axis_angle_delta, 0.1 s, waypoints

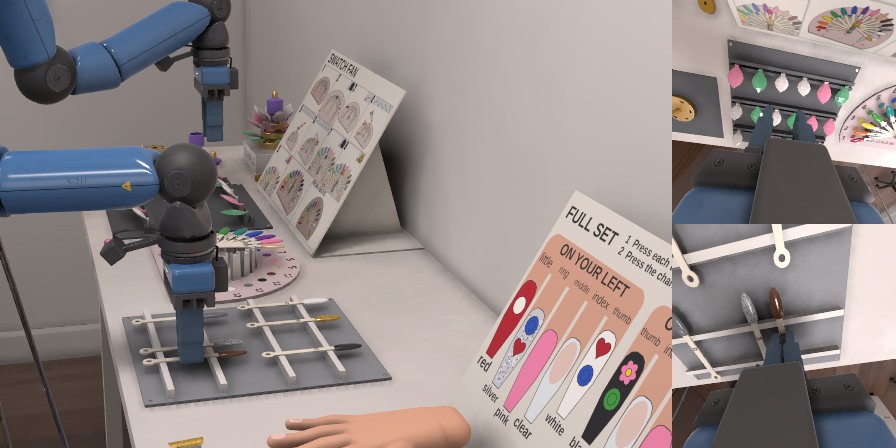R 325 -309 23, 0 0 -100, 0 -100 0, 7. L 472 375 134, 1 0 -100, 0 -100 0, 31. Base. Camera 148 -1572 594, 26 92 -31, 96 -27 1

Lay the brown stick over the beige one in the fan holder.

right position: 0.1 0.5 5.1; rotation: -0.15 0.31 -0.94 0.6; gripper: 0.0
left position: 0.1 0.0 0.1
base: 0.0 0.0 0.0
